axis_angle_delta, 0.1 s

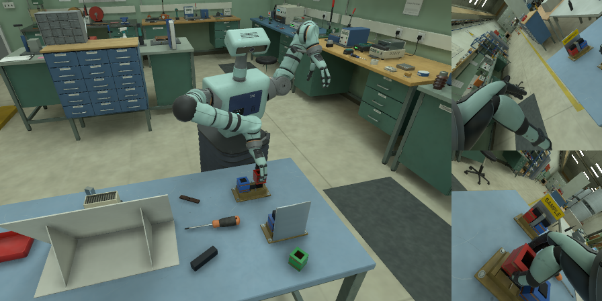R 463 -149 87, 1 -3 -100, 97 -24 1, 38, tips 13 14 104, 17 64 105, 3 64 105. L 349 209 380, 0 0 -100, -100 0 0, 81, tips 13 10 103, 18 -89 104, 3 -90 105. Base. Camera 1159 -682 778, -74 40 -55, 48 87 -1

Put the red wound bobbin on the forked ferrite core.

right position: -0.2 0.0 -0.4; gripper: 2.3; thumb: 0.2 2.0 -0.5; index: 0.0 -1.3 -0.2; middle: 0.1 -0.8 -0.2
left position: -0.2 0.0 0.1; rotation: 0.25 -0.96 -0.13 0.1
base: 0.0 0.0 0.0
